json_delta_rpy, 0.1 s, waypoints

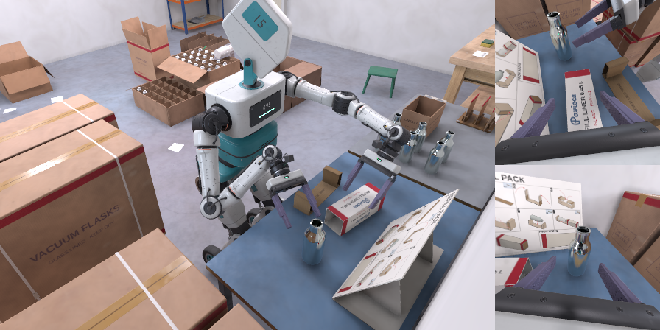R 512 -253 124, 80 -35 -49, -41 -91 -1, 105. L 601 -20 114, -14 -60 -79, -97 23 0, 112. Base. Camera 899 -952 968, -53 58 -61, 75 66 -2

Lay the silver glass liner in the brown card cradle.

{"right": {"position": {"x": 27.3, "y": -15.9, "z": -10.0}, "rotation": {"roll": -0.8, "pitch": -0.3, "yaw": 0.5}}, "left": {"position": {"x": -7.5, "y": -6.6, "z": -30.0}, "rotation": {"roll": -0.4, "pitch": -0.1, "yaw": 0.1}}, "base": {"forward": 1.1, "left": 0.0, "turn_left": 0.0}}
